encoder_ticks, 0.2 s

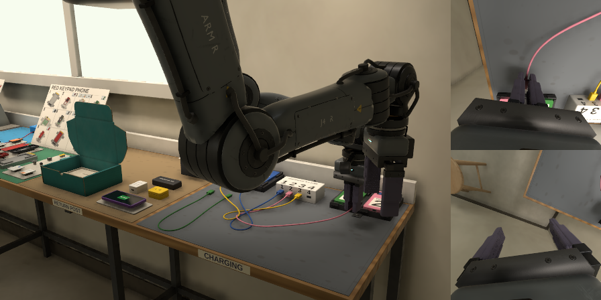R joints 10 -9 -42 87 -1 -100 44, 385 75 214, 0 0 -100, 0 100 0, 94. L joints 8 -2 23 71 22 -76 5, 422 388 57, 0 0 -100, -75 66 0, 11. Torso joints 668. Base. Camera 137 -654 526, -4 96 -29, 100 4 -3
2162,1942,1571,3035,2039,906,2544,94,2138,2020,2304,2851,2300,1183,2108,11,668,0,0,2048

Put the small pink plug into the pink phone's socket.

2162,1942,1571,3035,2039,906,2544,94,2238,2035,2319,2703,2322,1240,2172,0,668,0,0,2048
